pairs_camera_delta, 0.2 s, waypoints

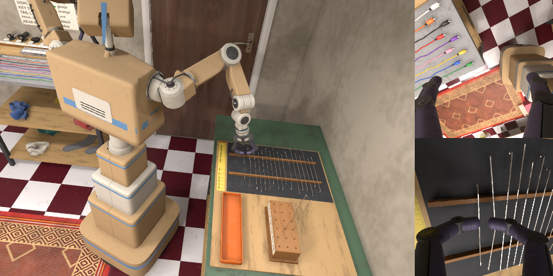R 186 81 1393, 17 74 65, 98 -5 -20, 10, tips 0 -13 129, 0 13 130. L -666 -510 1625, -9 73 68, 88 37 -29, 126, tips 0 75 146, 0 -74 147. Base. Camera 1030, 9 -73 -68

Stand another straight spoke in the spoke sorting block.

R: position x=-2 y=+0 z=+6 rotation rx=-0.1 ry=-2.7 rz=-1.4 grip=-1 thumb thumb_x=+0 thumb_y=+0 thumb_z=+0 index index_x=+0 index_y=+0 index_z=+0 | L: position x=+0 y=+0 z=+0 rotation rx=+0.1 ry=+0.0 rz=-0.1 | base forward=+0 left=+0 turn_left=+0.0
